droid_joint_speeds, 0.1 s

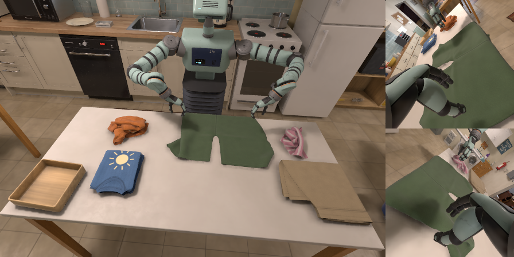R joints 69 52 -38 92 121 -91 -5, 549 -132 937, 0 0 -100, 19 98 0, 46, tips 13 10 104, 18 69 105, 4 68 105. L joints 63 84 -48 98 136 -72 -23, 519 297 937, 0 0 -100, -41 91 0, 47, tips 13 -10 105, 18 -69 105, 4 -69 105. Torso joints 188. Base. Camera 1355 -1 1610, -72 -4 -70, -8 100 2

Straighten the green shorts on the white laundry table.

[0.01, -0.01, -0.01, -0.03, 0.00, 0.00, -0.01, 0.43, 0.000, 0.000, 0.000, 0.000, 0.000, 0.000, 0.000, 0.000, 0.000, 0.01, -0.02, -0.01, -0.01, 0.00, -0.01, 0.00, 0.42, 0.000, 0.000, 0.000, 0.000, 0.000, 0.000, 0.000, 0.000, 0.000, 0.000, 0.014, 0.004, 0.00]
